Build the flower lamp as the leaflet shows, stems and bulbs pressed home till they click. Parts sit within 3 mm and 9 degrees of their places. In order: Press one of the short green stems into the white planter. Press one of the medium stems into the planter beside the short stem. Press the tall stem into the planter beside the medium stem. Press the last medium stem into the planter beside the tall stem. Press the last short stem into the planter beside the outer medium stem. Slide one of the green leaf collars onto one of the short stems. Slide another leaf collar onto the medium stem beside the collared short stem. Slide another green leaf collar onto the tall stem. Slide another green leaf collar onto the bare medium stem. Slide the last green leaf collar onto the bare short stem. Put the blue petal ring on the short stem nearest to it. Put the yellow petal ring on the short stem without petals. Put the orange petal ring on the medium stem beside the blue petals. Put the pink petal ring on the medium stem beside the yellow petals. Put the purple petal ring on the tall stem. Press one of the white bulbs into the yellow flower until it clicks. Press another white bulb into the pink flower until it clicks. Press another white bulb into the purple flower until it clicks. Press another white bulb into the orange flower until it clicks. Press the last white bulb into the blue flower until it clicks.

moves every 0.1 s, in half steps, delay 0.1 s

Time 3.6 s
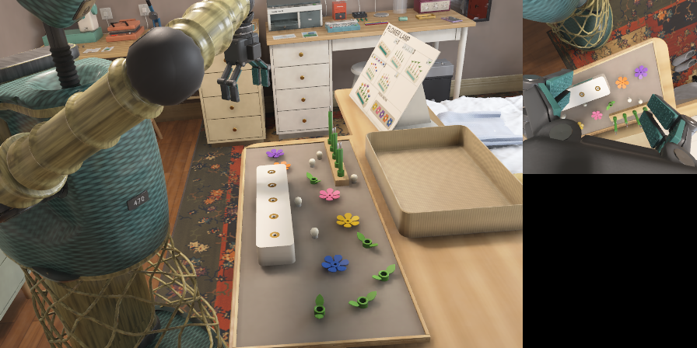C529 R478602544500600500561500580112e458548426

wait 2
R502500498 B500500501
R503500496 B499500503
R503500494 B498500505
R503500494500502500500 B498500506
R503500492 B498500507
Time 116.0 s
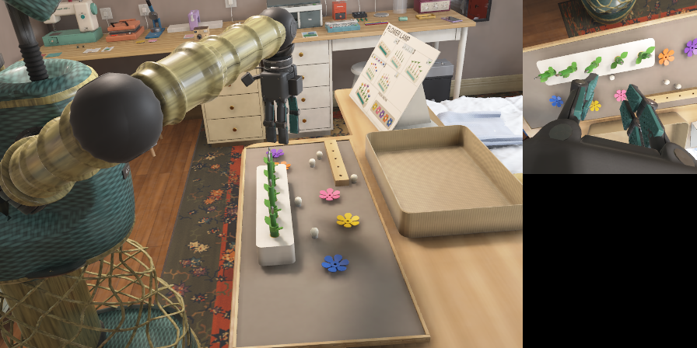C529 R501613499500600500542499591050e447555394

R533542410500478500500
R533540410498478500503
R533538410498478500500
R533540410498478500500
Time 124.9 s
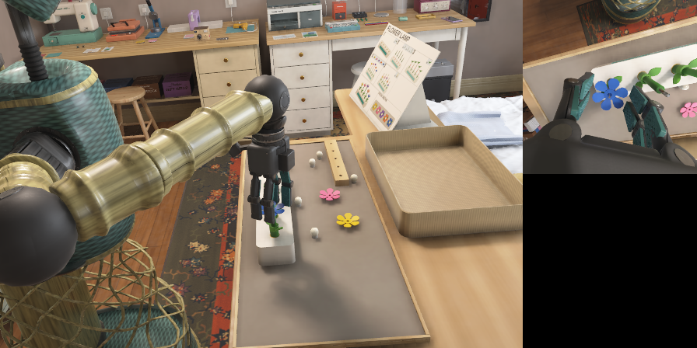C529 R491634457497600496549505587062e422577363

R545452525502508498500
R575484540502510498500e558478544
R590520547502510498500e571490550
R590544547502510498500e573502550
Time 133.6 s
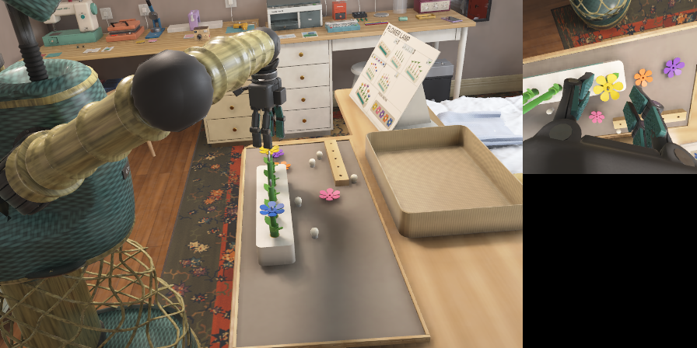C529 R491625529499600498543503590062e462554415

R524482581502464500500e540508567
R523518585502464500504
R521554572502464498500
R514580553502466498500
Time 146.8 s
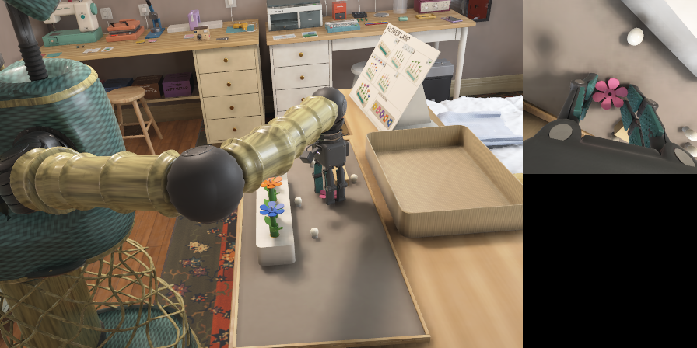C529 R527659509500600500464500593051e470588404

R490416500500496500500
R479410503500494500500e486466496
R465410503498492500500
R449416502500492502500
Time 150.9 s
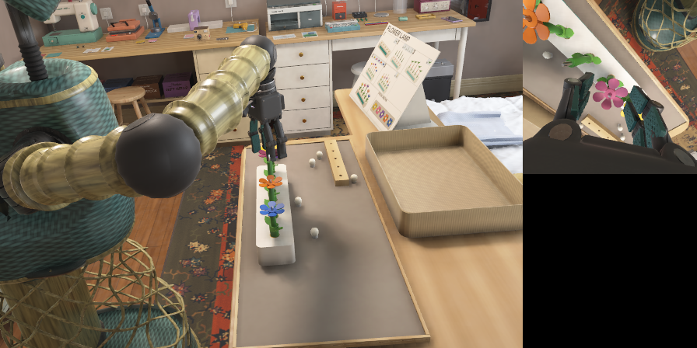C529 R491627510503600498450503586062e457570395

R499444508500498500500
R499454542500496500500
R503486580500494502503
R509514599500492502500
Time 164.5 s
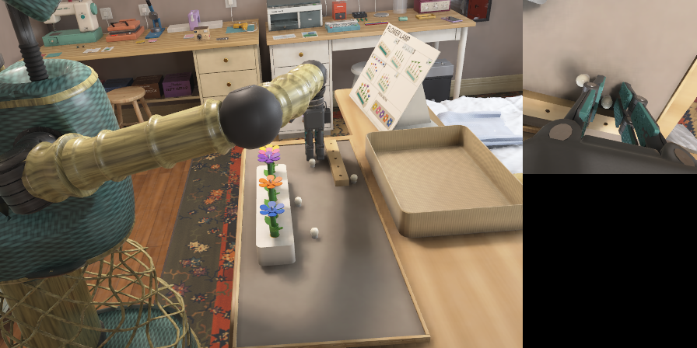C529 R522659564500600500499500600018e486581452

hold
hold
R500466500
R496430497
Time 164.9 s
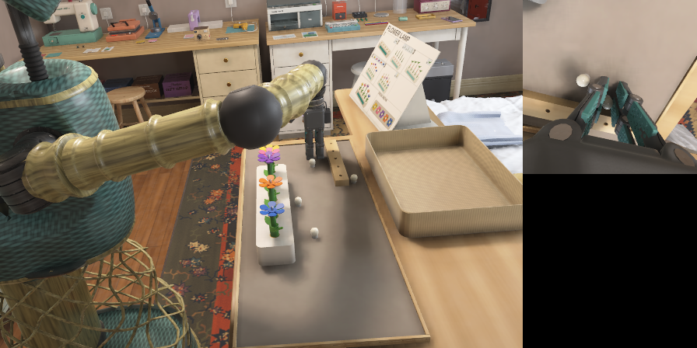C529 R522659564500600500499500600017e486582451

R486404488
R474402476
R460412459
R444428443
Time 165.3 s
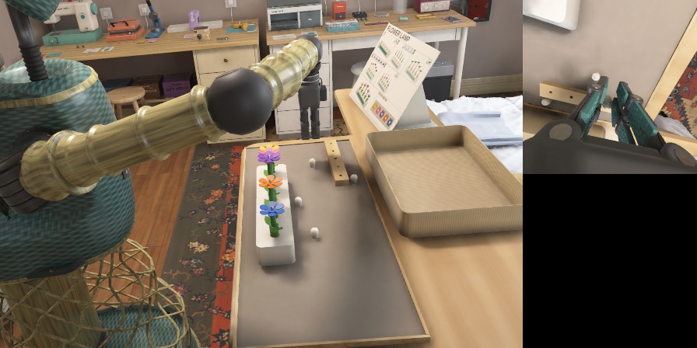C529 R518638560501600500499500600018e482572447

R432446430
R427460426
R427468426
R428470428
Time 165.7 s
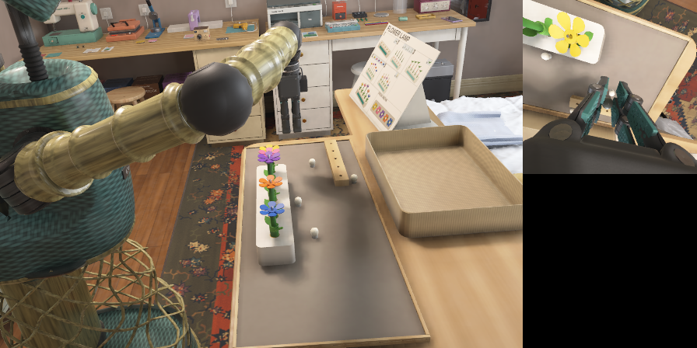C529 R504627545501600501499499600017e475564431

R435476435
R442484442
R453496454
R465504464
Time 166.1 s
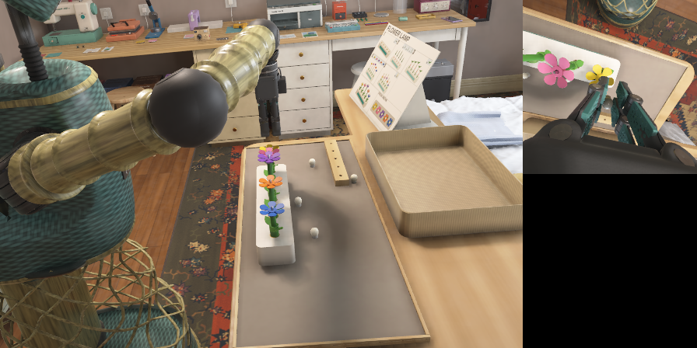C529 R491623531501600500499500600017e466561415

R479510478
R489512490
R496510497
hold
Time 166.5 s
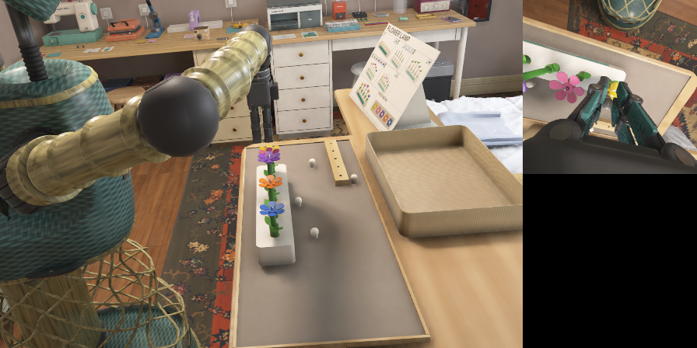C529 R487625527500600500499500600017e463562410

hold
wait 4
R498508502
R498518502
R498524502
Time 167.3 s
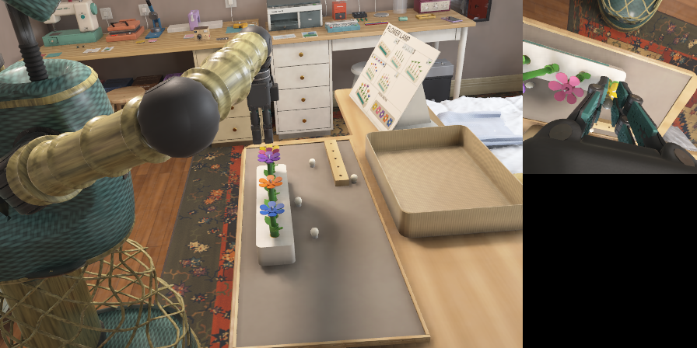C529 R487626527500600500499500600017e464562410

R500522500e507516495
R500512500
hold
hold
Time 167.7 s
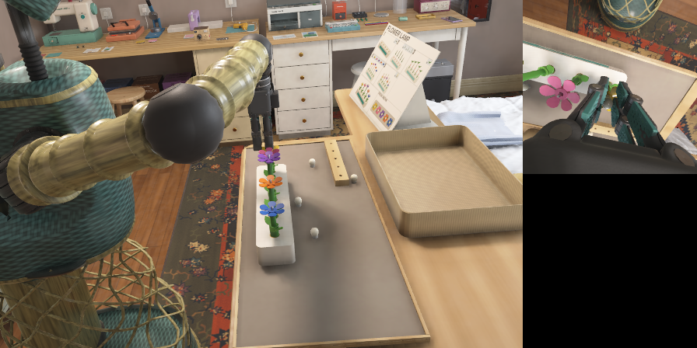C529 R487630527500600500499500600017e465565409

R498510500
R500522500
R500520500
R498516500
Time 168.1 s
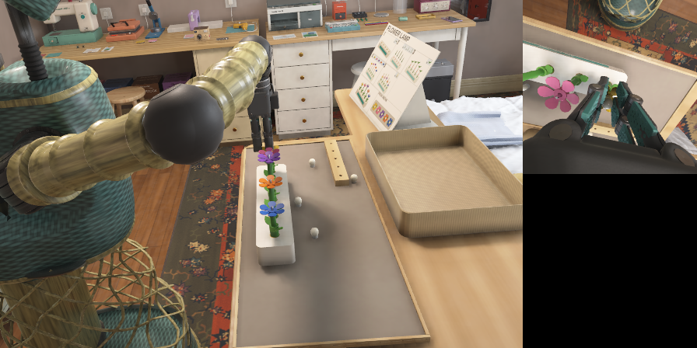C529 R487631527501600500499500600017e465565409

R500506500
R498496500
R498494500
hold
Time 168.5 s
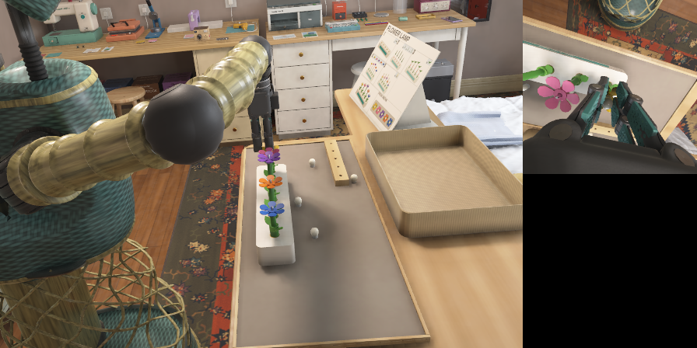C529 R487631527500600500499500600016e465565409

hold
R498498502
R498500502500500500514
hold
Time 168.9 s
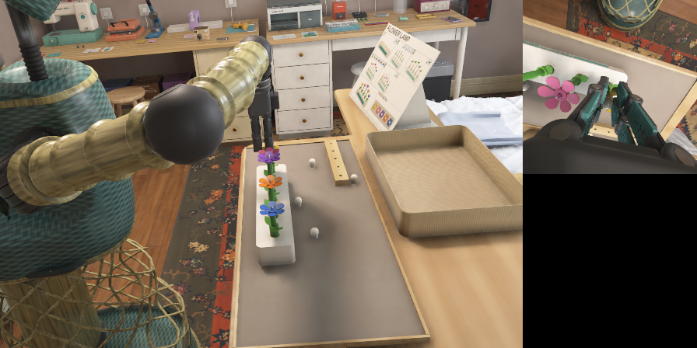C529 R487631527500600500499500600017e465565409

R500502500
hold
R500500500
hold
hold
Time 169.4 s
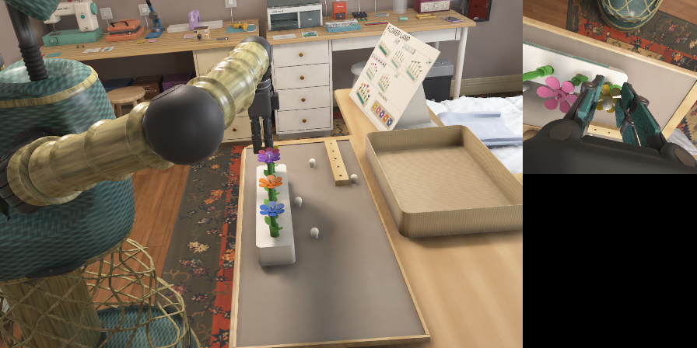C529 R487631527500600500499500600031e465565409

hold
R505470505
R514442512
R537448532
R563478551
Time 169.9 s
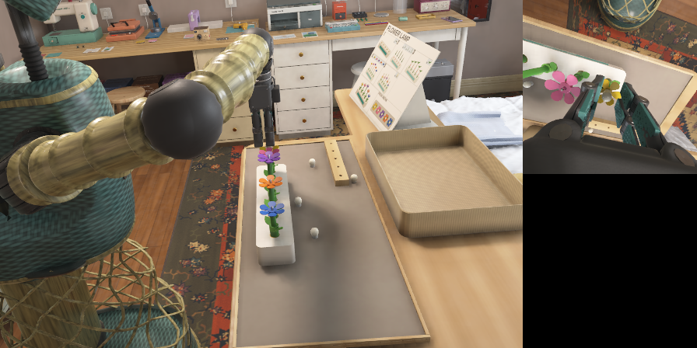C529 R488625528500600500499500600031e464562411

R577514561
R577536561
R576550559
R572556556
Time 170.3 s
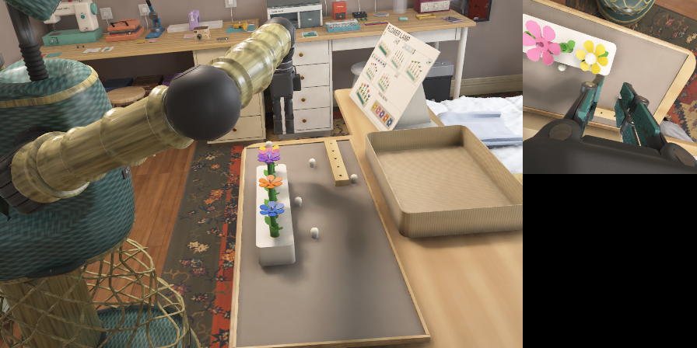C529 R503625540499600500499500600031e472563424

R563568551
R552574543
R534574528
R520568515e518540515
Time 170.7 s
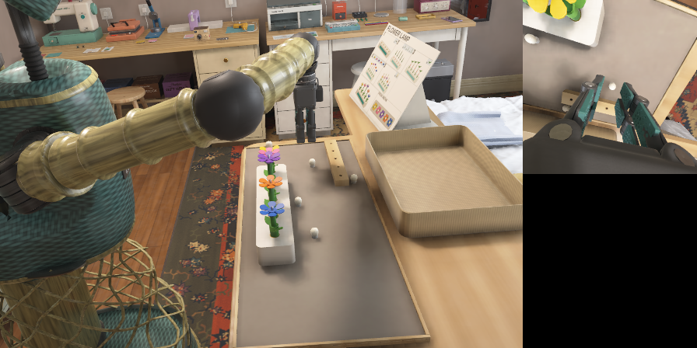C529 R517639551499600500499500600031e480571438

R509550508e512532504
R502532502
R500516500
hold
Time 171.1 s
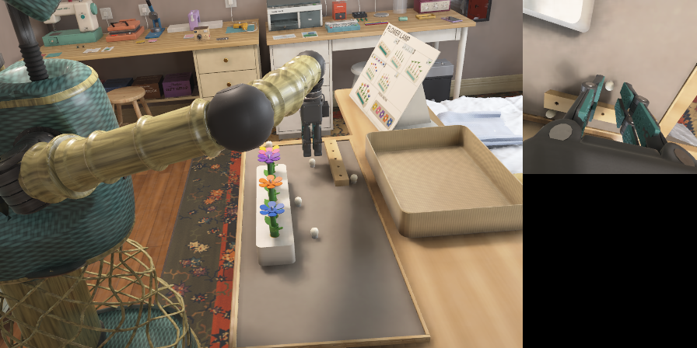C529 R520650553500600500499500600031e482577440

hold
hold
hold
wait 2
R500510500
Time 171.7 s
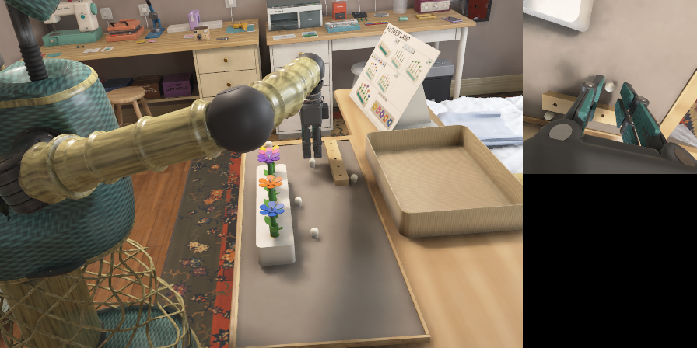C529 R520651553500600500499500600031e482577440

R500524502
R500536502
R500538500
R500524500
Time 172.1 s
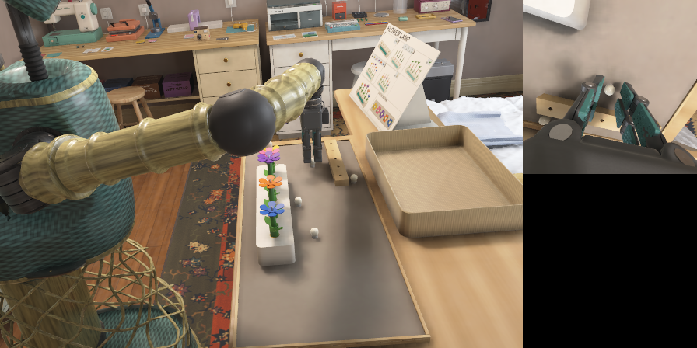C529 R520656553500600500499500600031e483580440

R498510500
hold
hold
R502500500500500500470
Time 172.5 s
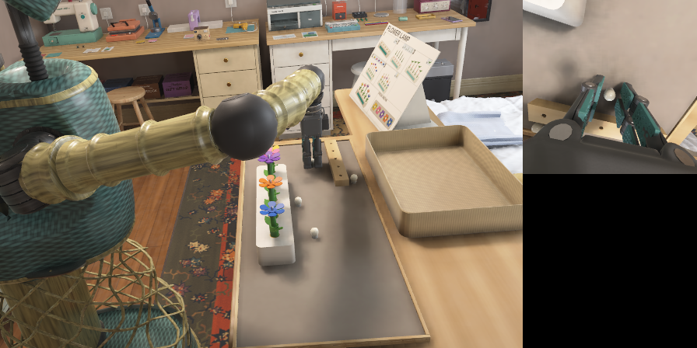C529 R519659553500600500499500600031e484581440

hold
hold
R498500502
hold
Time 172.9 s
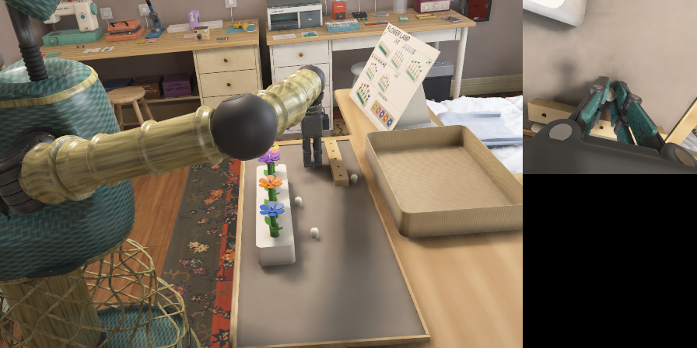C529 R520659553500600500499500600014e484581440

hold
hold
R500470500
R498438498
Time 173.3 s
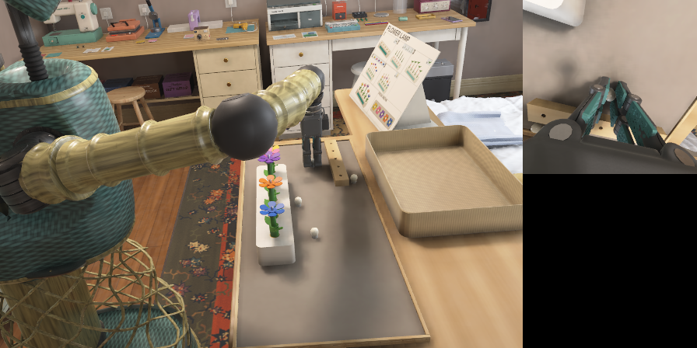C529 R519659553500600500499500600013e484581440

R493414491
R485406479
R475410464
R465420450
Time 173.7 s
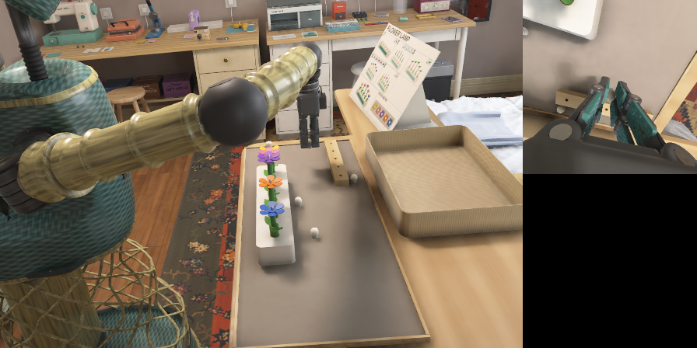C529 R517640550500600500499500600013e480573437

R457434437
R451448427
R448456423
R446460422
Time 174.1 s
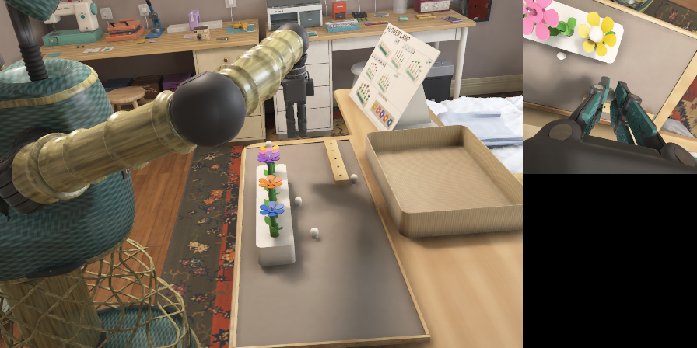C529 R508627536501600501499499600013e472565423

R447464425
R453466430e456498430
R457474437
R462482445
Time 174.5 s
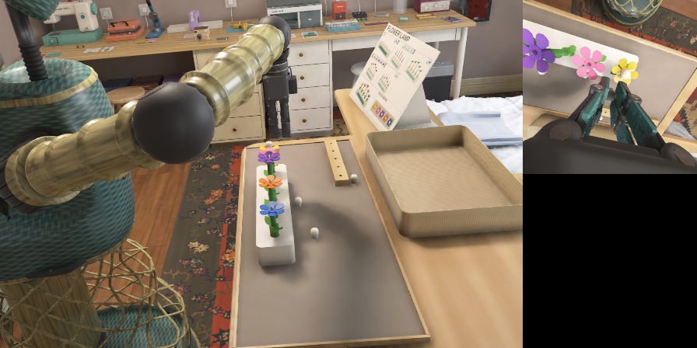C529 R497619520501600501499499600013e462563406

R468492456
R477500466
R487508480
R493512491
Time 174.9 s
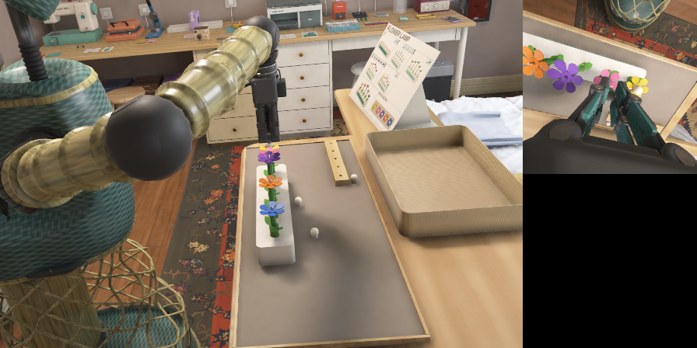C529 R491617510500600500499500600013e455564397

hold
hold
hold
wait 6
R500508500
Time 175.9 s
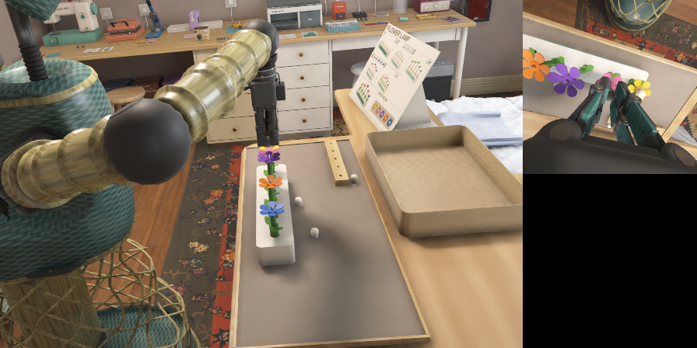C529 R491619510500600500499500600013e455564395

R498518498
R500522498
R500518500
R500512502
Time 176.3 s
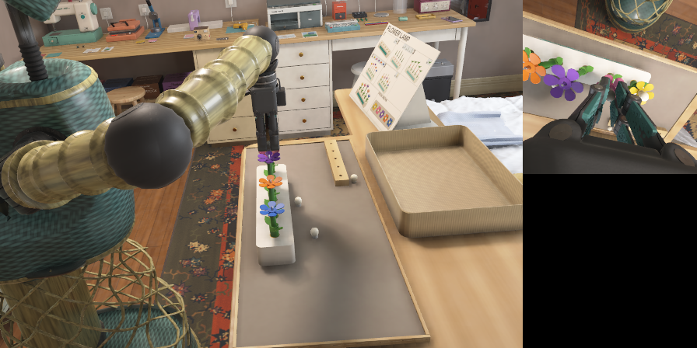C529 R491622509500600500499500600013e455566395

hold
hold
hold
R498510502
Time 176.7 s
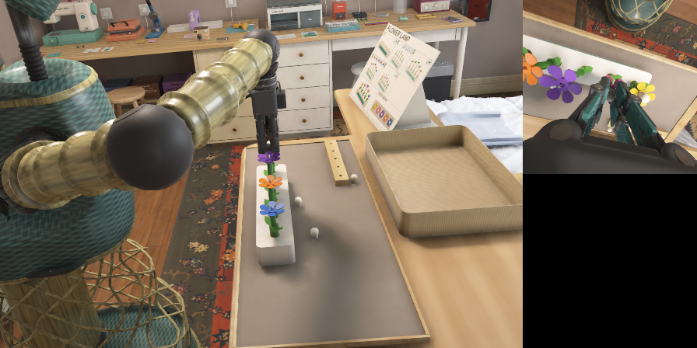C529 R491624510500600500499500600013e455566395

R498518502
R500518500
R500516500
R500506500
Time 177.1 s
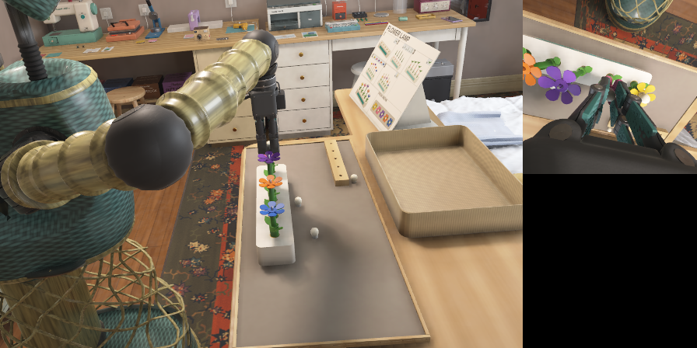C529 R491624510501600500499500600013e455566395

R500496500
R500494500
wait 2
R500496500
R500500500500500500517
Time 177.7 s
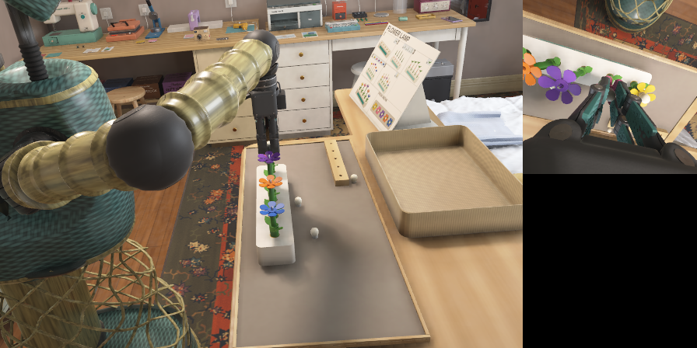C529 R491624510500600500499500600013e455566395

hold
hold
R500502502
hold
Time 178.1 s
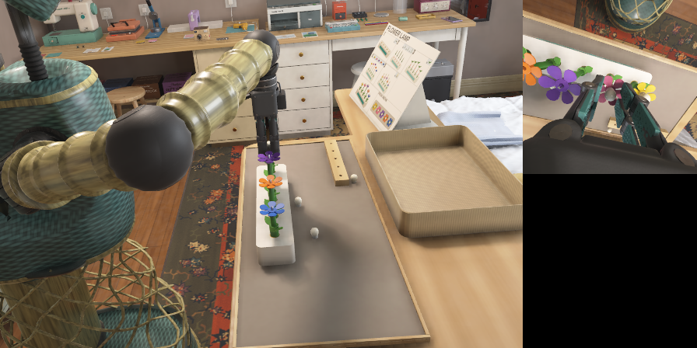C529 R491624509500600500499500600030e455566395

hold
hold
R506468503
R517442505
R548456516
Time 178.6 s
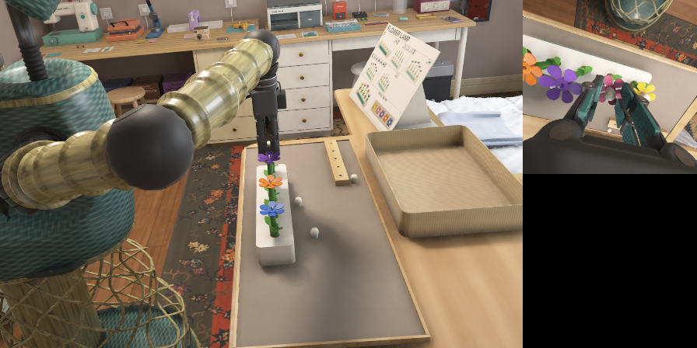C529 R491622510500600500499500600030e455565395

R581492525e536504542
R597528528e547522548
R595550527
R589558526
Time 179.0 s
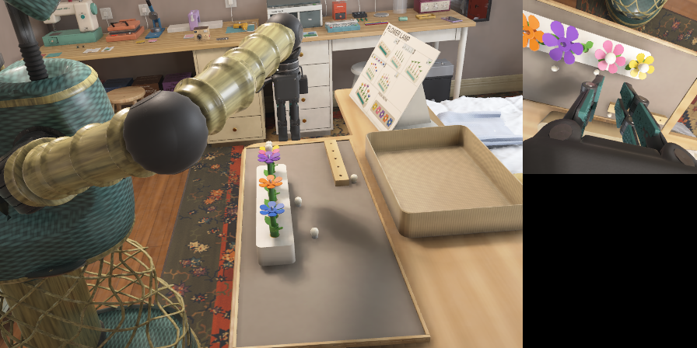C529 R506618514499600500499500600030e461565403

R591560527
R591562527
R591560525
R589560524
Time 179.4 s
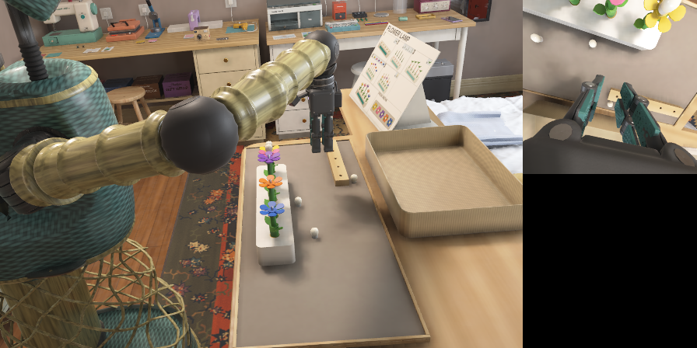C529 R526631520499600500499500600030e470572414

R585562524
R573558522
R558552517
R537540510
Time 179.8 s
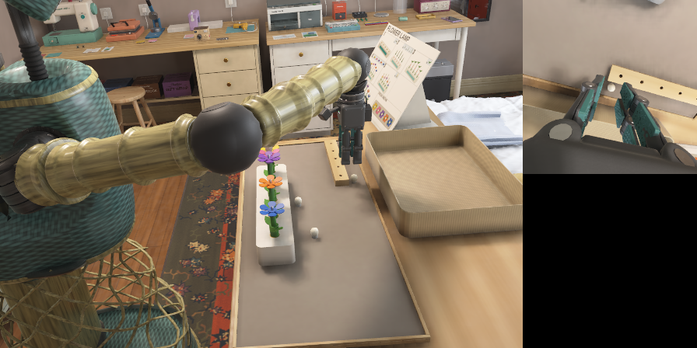C529 R544644525499600500499500600030e478579425

R519530507
R508516503
hold
R500500500
